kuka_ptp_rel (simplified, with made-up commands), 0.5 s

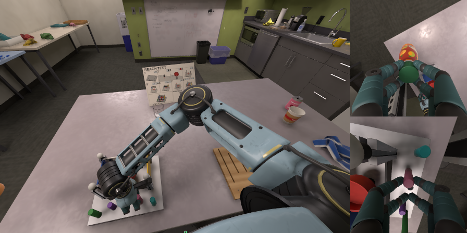R joints 89 0 -115 102 -95 66 108, 306 64 846, -2 0 -100, -100 9 2, 14, tips 19 -15 131, 19 15 131, -19 6 127, -19 -7 127. L joints 111 65 -90 71 -88 110 -36, 491 471 1146, 0 0 -100, 74 -67 0, 16, tips 19 16 130, 19 -16 130, -19 -12 130, -19 12 130. Torso joints 722. Base. Camera 128 -32 1425, 64 -31 -70, -43 -90 0

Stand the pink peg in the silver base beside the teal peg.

R: PTP_REL {A1 -1.26, A2 -0.44, A3 -1.22, A4 -1.09, A5 -1.15, A6 -1.02, A7 -0.04}
R: GRIP(0.4)
L: GRIP(0.4)
